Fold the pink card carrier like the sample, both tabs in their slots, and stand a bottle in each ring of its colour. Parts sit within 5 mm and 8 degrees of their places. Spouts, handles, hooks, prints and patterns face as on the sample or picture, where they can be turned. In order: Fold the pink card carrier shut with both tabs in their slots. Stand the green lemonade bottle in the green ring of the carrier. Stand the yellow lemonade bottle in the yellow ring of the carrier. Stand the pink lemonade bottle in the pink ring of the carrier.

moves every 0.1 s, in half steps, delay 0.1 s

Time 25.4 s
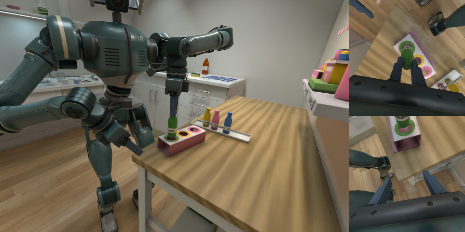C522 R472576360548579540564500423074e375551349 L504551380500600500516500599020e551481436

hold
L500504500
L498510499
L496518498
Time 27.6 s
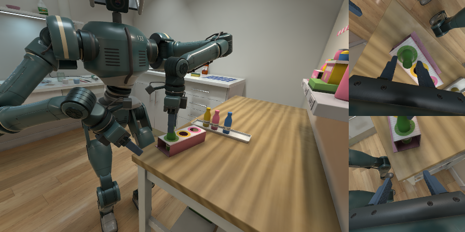C522 R472576360548578540564500423074e375551349 L503564380500600500516500599044e551487434

L531456538
L546468558
L559482573
L565492580
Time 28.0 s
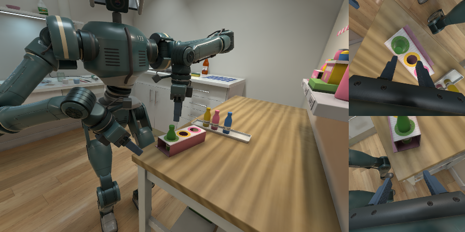C522 R472576360548578540564500423074e375551349 L509556387500600500516500599044e555484444

L565498580e526502606
L565500580501500498500e518506609
L565500580e509510614
L566502581
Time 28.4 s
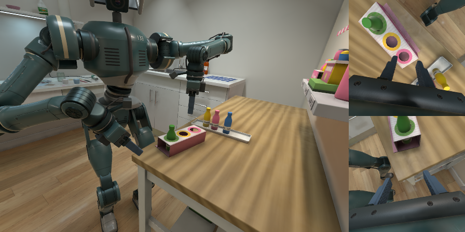C522 R472576360548578540564500423074e375551349 L525555408500600500516500599044e562485475

L565500580
L565500580
L564502577
L557508572
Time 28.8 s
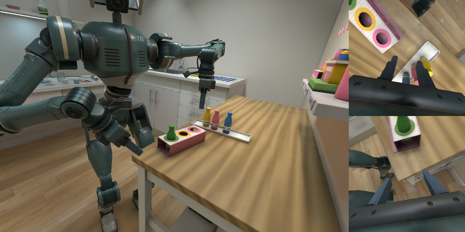C522 R472576360548578540564500423074e375552349 L537555423500600500516501599044e560490494

L551514563
L538514546
L524510529
L512506512
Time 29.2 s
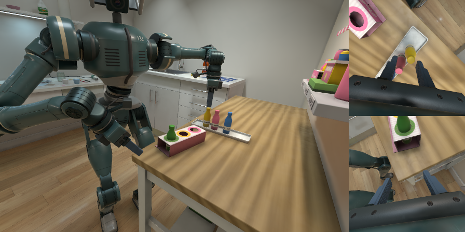C522 R472576360548578540564500423074e375552349 L548558437499600500516500599044e553497512

hold
hold
hold
L496508500500500500488
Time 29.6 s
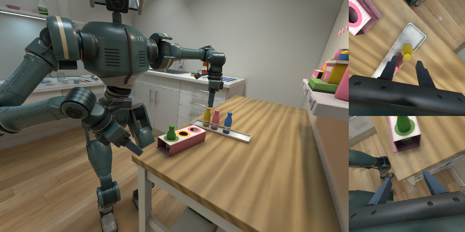C522 R472576360548579540564500423074e375552349 L550559439500600500516500599044e552498513

L496520500
L496528500
L496528500
L496524498
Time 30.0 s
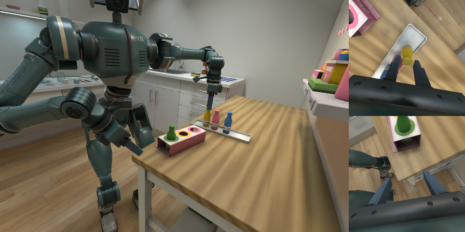C522 R472576360548579540564500423074e375552349 L549563439500600500516500599032e552498513

L500518500
hold
L500502500
hold
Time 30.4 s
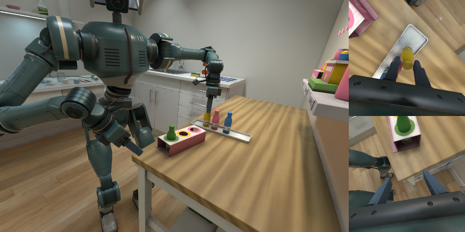C522 R472576360548579540564500423074e375552349 L548566439500600500516500599032e553498512

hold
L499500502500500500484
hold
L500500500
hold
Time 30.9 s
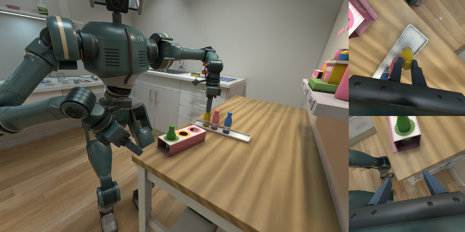C522 R472576360548579540564500423074e375552349 L548566439500600500516500599020e553499512

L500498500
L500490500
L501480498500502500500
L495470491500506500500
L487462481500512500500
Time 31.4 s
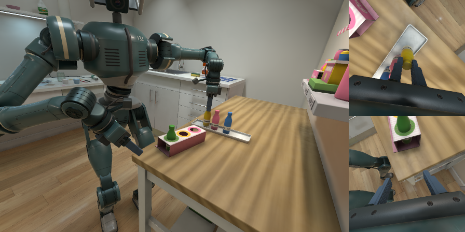C522 R472576360548579540564500423074e375552349 L548564439500600500517500599020e552498513

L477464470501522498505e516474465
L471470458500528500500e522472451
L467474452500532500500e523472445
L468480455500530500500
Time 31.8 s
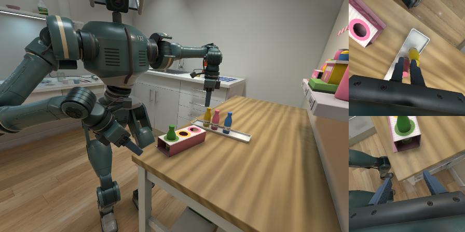C522 R472576360548579540564500423074e375551349 L543556431500600500534500594016e557492502

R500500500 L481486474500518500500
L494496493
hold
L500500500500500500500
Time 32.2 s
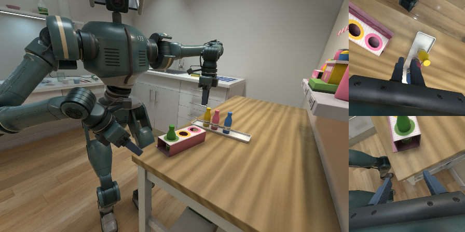C522 R472576360548579540564500423074e375551349 L540553426500600500545500589016e559491498

hold
L504500506500500500528
L513504519
L524508533
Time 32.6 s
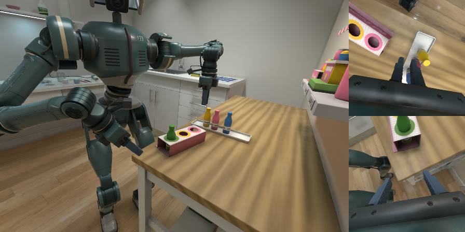C522 R472576360548578540564500423074e375551349 L540553427500600500545500589025e558491500

L537514550
L539520553
L528520539
L515516520
